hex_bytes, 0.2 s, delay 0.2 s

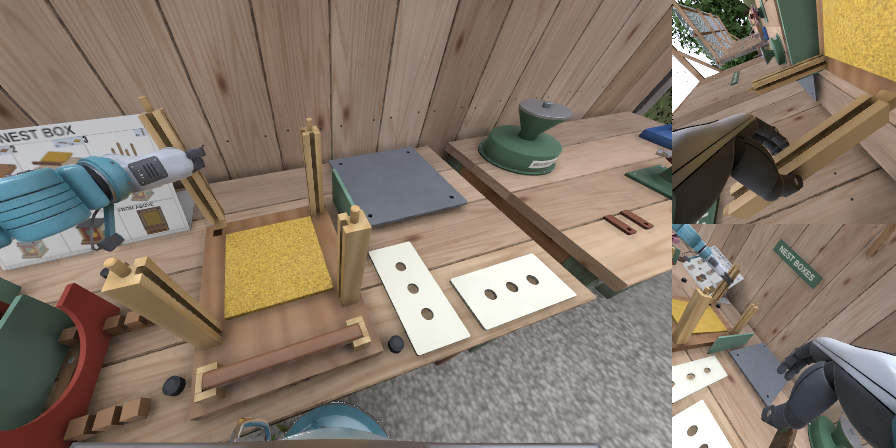R 401 123 202, -14 97 20, -55 -25 80, 51, tips 15 14 124, 24 79 126, 6 80 125. L -309 255 398, -32 37 87, -91 11 -39, 29, tips 15 -23 124, 24 -68 125, 7 -66 125. Base. Head 0 48. Camera 494, 0 74 67, 100 0 0

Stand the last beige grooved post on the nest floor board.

8008008008008008007708008008008008008008008008008BA8257FF84A780886DB2800800800800800800800800800800800800800800
